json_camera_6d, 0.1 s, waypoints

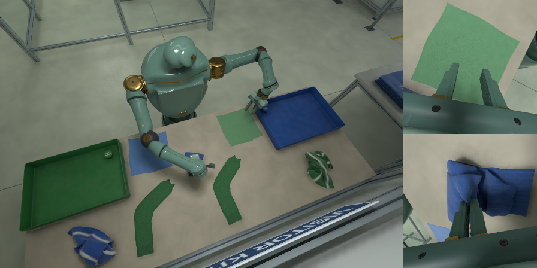R -44 162 1077, -15 -3 99, 19 98 6, 5. L 299 -143 1143, -39 63 67, -57 -74 36, 36. Base. Camera 1094, 4 -46 -89
{"right": {"position": [-0.044, 0.162, 1.077], "rotation": [0.970, -0.201, 0.138, 0.194, 0.979, 0.058], "gripper": 0.005}, "left": {"position": [0.299, -0.143, 1.143], "rotation": [-0.723, 0.243, -0.647, -0.568, -0.742, 0.356], "gripper": 0.036}, "base": [0.000, 0.000, 0.000]}

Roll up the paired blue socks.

{"right": {"position": [-0.040, 0.179, 1.078], "rotation": [0.970, -0.202, 0.139, 0.203, 0.979, 0.005], "gripper": 0.000}, "left": {"position": [0.300, -0.143, 1.143], "rotation": [-0.723, 0.243, -0.647, -0.568, -0.742, 0.356], "gripper": 0.036}, "base": [0.000, 0.000, 0.000]}
